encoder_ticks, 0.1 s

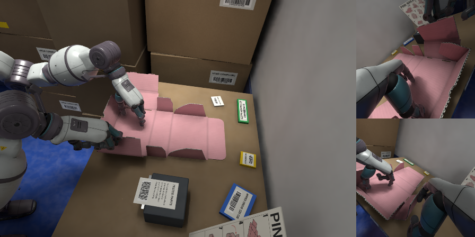R joints 49 19 -18 125 16 -97 34, 673 -125 851, 3 15 -99, 100 -4 3, 26, tips 24 25 133, 25 90 135, 9 54 93. L joints 58 15 -20 97 38 -83 -18, 768 68 762, -1 -1 -100, -71 71 0, 48, tips 22 -12 153, 21 -106 154, 8 -54 91. Torso joints 398. Base. Camera 808 -544 1415, 16 66 -74, 98 -18 5
2611,2268,1844,3468,2234,945,2431,26,24,25,133,25,90,135,9,54,93,2711,2214,1818,3155,2478,1102,1844,48,22,-12,153,21,-106,154,8,-54,91,398,0,0,2048

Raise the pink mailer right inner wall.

2665,2272,1808,3421,2311,975,2334,27,24,25,133,25,91,135,9,54,93,2709,2214,1814,3145,2475,1102,1841,53,22,-7,153,21,-109,154,8,-54,92,398,0,0,2048
